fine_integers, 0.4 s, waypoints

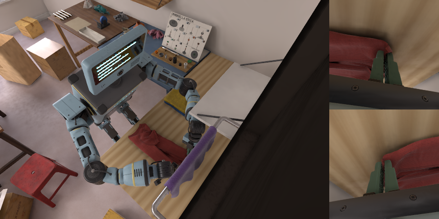R 630 -86 816, 6 36 -93, -100 0 -7, 5. L 625 50 813, 9 -36 -93, 99 8 7, 5. Base. Camera 809 -341 1854, -40 43 -81, 77 64 -4
63011,-8623,81554,-20067,19735,3060,490,62521,4996,81335,19184,20494,-2887,466,0,0,0

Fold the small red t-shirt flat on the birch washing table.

60435,-8757,85685,-19102,19316,1549,0,60018,4872,85444,18319,20026,-1311,683,-4,-3,-3
